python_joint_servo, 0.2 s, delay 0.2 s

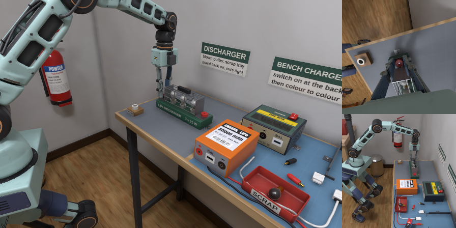R joints -13 38 16 73 -11 72 98, 564 227 63, -1 -2 -100, 93 37 -2, 28. Torso joints 241. Base. Camera 271 -541 417, 34 80 -49, 92 -38 3
arm.servo_j([-0.233, 0.668, 0.285, 1.269, -0.193, 1.249, 1.714])
arm.gripper.move(0.028)
torso.move(0.241)
base.move(0.000, 0.000, 0.000)

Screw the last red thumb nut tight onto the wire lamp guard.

arm.servo_j([-0.195, 0.643, 0.281, 1.308, -0.184, 1.226, 1.677])
